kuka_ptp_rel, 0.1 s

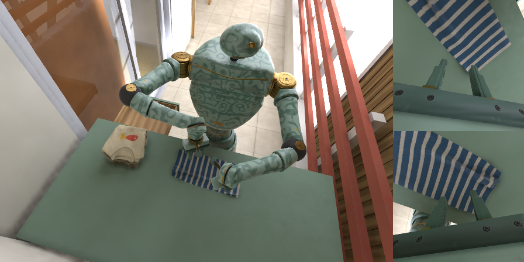R joints 107 28 -104 120 110 -88 82, 412 -71 925, 9 6 -99, 58 -81 0, 44. L joints 90 18 -81 76 -129 122 54, 513 78 926, -24 -5 -97, -59 80 10, 44. Torso joints 286. Base. Camera 886 12 1811, -57 -11 -82, -25 97 5

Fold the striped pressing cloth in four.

R: PTP_REL {A1 1.13, A2 -2.01, A3 -0.52, A4 0.44, A5 0.30, A6 0.24, A7 5.64}
L: PTP_REL {A1 0.61, A2 -0.78, A3 -0.53, A4 0.75, A5 0.00, A6 -0.50, A7 -1.95}
